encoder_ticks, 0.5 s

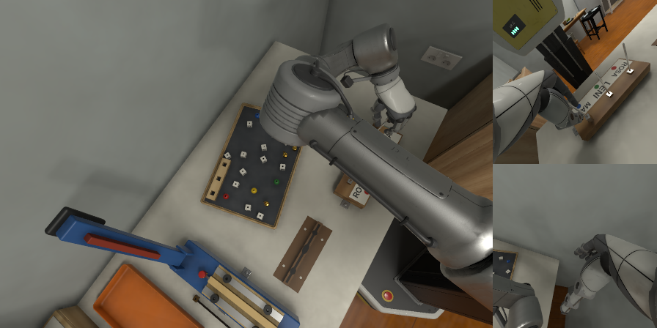R joints 108 49 -65 88 -100 92 -118, 624 -42 461, 0 0 -100, 100 0 0, 104, tips 9 -10 133, 25 112 135, 7 113 135, -11 113 131. L joints 92 28 -107 90 -42 74 57, 408 -7 97, -8 0 -100, 100 -2 -8, 6, tips 16 -35 134, 17 -67 135, 7 -47 80, -11 -43 71. Torso joints 709. Camera 331 442 778, 34 -12 -93, -63 -77 -13
3273,2602,1311,3044,911,3096,702,104,9,-10,133,25,112,135,7,113,135,-11,113,131,3094,2369,834,3071,1569,2891,2700,6,16,-35,134,17,-67,135,7,-47,80,-11,-43,71,709

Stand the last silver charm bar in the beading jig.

3273,2602,1311,3044,911,3096,702,104,9,-10,133,25,112,135,7,113,135,-11,113,131,3105,2381,841,3074,1576,2906,2699,7,16,-34,134,16,-67,135,7,-47,80,-11,-44,71,709
